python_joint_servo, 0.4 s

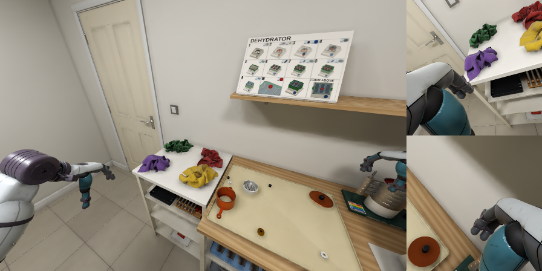R joints 50 65 -21 85 72 -69 -5, 727 -594 262, 6 1 -100, 98 17 6, 84, tips 21 6 154, 34 110 155, 9 111 155. L joints -9 46 43 131 53 -91 15, 418 551 213, 0 0 -100, -98 -18 0, 119, tips 21 14 152, 30 -130 154, 6 -130 154. Torso joints 556. Base. Camera 134 22 684, 86 22 -47, 25 -97 0
right.servo_j([0.871, 1.127, -0.362, 1.489, 1.248, -1.199, -0.096])
right.gripper.move(0.084)
right.move_thumb(0.021, 0.006, 0.154)
right.move_index(0.034, 0.110, 0.155)
right.move_middle(0.009, 0.111, 0.155)
left.servo_j([-0.162, 0.802, 0.749, 2.291, 0.924, -1.591, 0.256])
left.gripper.move(0.119)
left.move_thumb(0.021, 0.014, 0.152)
left.move_index(0.030, -0.130, 0.154)
left.move_middle(0.006, -0.130, 0.154)
torso.move(0.556)
base.move(0.000, 0.000, 0.000)

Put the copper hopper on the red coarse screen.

right.servo_j([0.806, 1.110, -0.358, 1.662, 1.319, -1.201, -0.120])
right.gripper.move(0.115)
right.move_thumb(0.021, -0.011, 0.153)
right.move_index(0.033, 0.123, 0.156)
right.move_middle(0.009, 0.127, 0.155)
left.servo_j([-0.163, 0.801, 0.748, 2.290, 0.923, -1.590, 0.255])
